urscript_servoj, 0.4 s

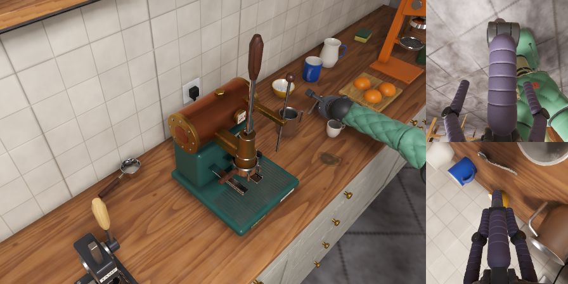R joints 63 13 33 41 -56 31 149, 286 -957 111, 1 -82 -57, -1 57 -82, 27. L joints -25 45 -9 84 -19 69 33, 571 -16 55, 0 0 -100, 0 -100 0, 102. Torso joints 96. Camera 690 138 995, 1 -71 -71, -100 -2 0
servoj([1.0965, 0.2296, 0.5793, 0.7222, -0.9793, 0.5451, 2.5986]) # right
rq_move(186) # right
servoj([-0.4342, 0.7925, -0.1521, 1.4615, -0.3388, 1.2109, 0.5818]) # left
rq_move(0) # left
set_torso([0.096])

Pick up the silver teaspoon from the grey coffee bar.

servoj([1.1171, 0.3555, 0.5098, 0.6483, -0.9409, 0.5364, 2.5528]) # right
servoj([-0.4346, 0.7939, -0.1518, 1.4606, -0.3390, 1.2108, 0.5824]) # left
